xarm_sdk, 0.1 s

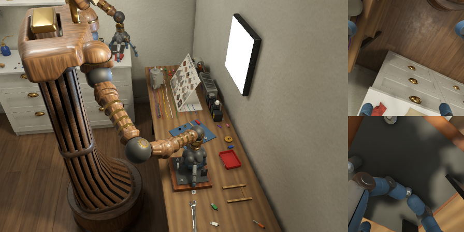R 510 -501 871, -1 0 -100, 94 -35 0, 6, tips 0 -12 165, 127 0 172, 3 14 165, -115 0 177. L 329 528 1127, 0 0 -100, -49 -87 0, 195, tips 0 110 179, 110 0 179, 0 -110 179, -110 0 179. Base. Camera 18 -1461 2166, 27 72 -64, 94 -33 2
right.set_servo_cartesian([509.7, -500.5, 870.7, -179.7, 0.3, 69.5])
right.set_gripper_position(27)
right.move_thumb(0.0, -12.2, 164.8)
right.move_index(127.0, -0.1, 172.2)
right.move_middle(2.6, 13.5, 164.5)
right.move_ring(-115.5, 0.0, 176.6)
left.set_servo_cartesian([329.3, 528.0, 1127.3, 179.8, -0.1, -29.0])
left.set_gripper_position(850)
left.move_thumb(0.0, 109.7, 178.8)
left.move_index(109.8, 0.0, 178.8)
left.move_middle(0.0, -109.8, 178.8)
left.move_ring(-109.8, 0.0, 178.8)
base.move(0.0, 0.0, 0.0)

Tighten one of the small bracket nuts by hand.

right.set_servo_cartesian([510.9, -499.2, 870.0, -179.7, 0.3, 65.5])
right.set_gripper_position(0)
right.move_thumb(0.0, 14.8, 137.2)
right.move_index(125.0, -0.1, 173.2)
right.move_middle(-1.0, -24.6, 121.4)
right.move_ring(-115.6, 0.0, 176.5)
left.set_servo_cartesian([329.6, 528.1, 1127.2, 179.8, -0.1, -29.0])
base.move(0.1, -0.1, 0.0)
